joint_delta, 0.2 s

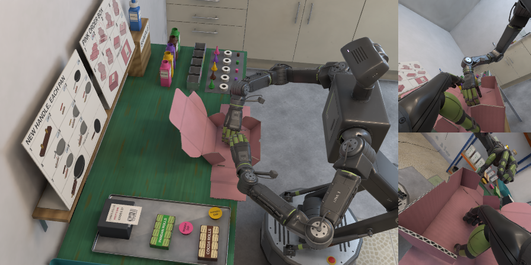R joints 57 33 -56 97 81 -72 -40, 474 -53 818, 13 1 -99, 0 100 1, 60, tips 14 11 124, 21 86 125, 4 86 125, -12 87 122, -27 89 109. L joints 45 60 -54 107 145 -41 -74, 430 104 911, 8 -71 -70, -19 68 -71, 96, tips 16 12 123, 21 -105 124, 4 -106 125, -12 -107 122, -28 -104 102. Torso joints 325. Base. Camera 495 1230 2160, 7 -69 -72, -99 -12 2

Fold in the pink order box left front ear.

R495499492494490500498503t501497500i500499500m500500500r500500500l500500500 L484513532494492500597500t500500500i500500500m500500500l500500500 T501 B500500500
